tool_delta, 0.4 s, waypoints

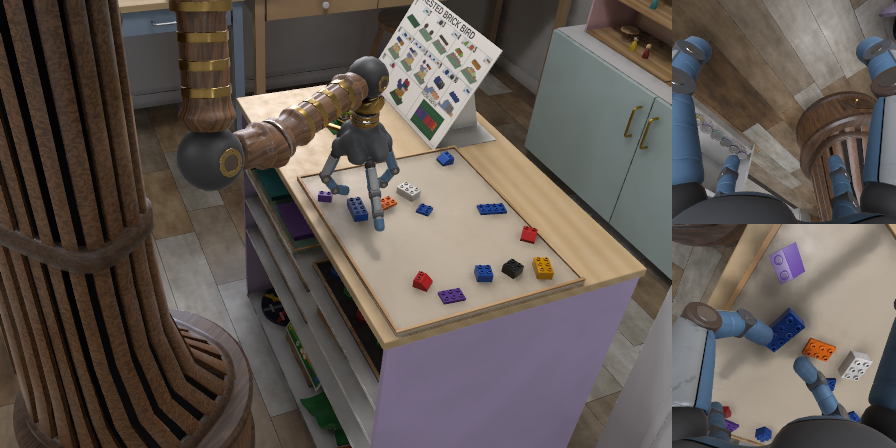R 99 944 1301, 0 100 0, 96 0 28, 41, tips 0 -30 162, 146 0 158, 0 30 163, -146 0 158. L -675 1146 1787, 0 100 0, 86 0 51, 195, tips 0 110 179, 110 0 179, 0 -110 179, -110 0 179. Base. Camera 1787, 3 62 78, 100 -5 0

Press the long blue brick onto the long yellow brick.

R486500511500500500501t500500500i500500500m500500500r501500501 L501500501 B500500501
